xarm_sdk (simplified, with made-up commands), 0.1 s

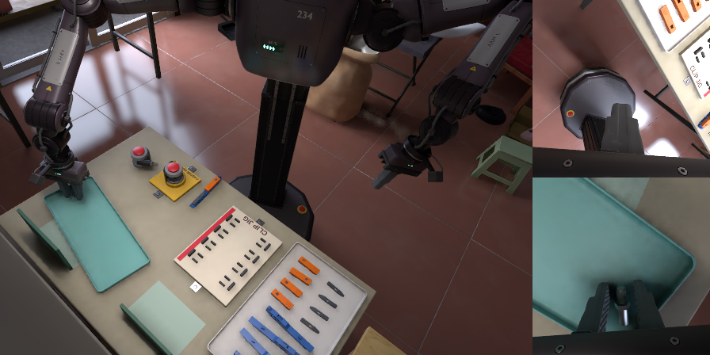R 475 -510 18, 10 1 -99, 6 -100 0, 26. L 324 318 210, 11 -32 -94, 36 -87 34, 0. Base. Camera 973 91 908, -64 -7 -77, -23 97 10
right.set_servo_cartesian([474.9, -510.4, 18.5, -179.9, -5.8, 3.5])
right.set_gripper_position(199)
left.set_servo_cartesian([324.4, 318.3, 209.8, 159.9, 1.0, 22.0])
left.set_gripper_position(0)
base.move(0.0, 0.0, 0.0)

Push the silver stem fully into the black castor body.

right.set_servo_cartesian([474.4, -510.7, 19.6, -179.9, -5.7, 3.5])
right.set_gripper_position(0)
left.set_servo_cartesian([323.9, 318.4, 210.0, 159.9, 1.0, 22.0])
left.set_gripper_position(7)
base.move(-0.1, 0.0, 0.0)
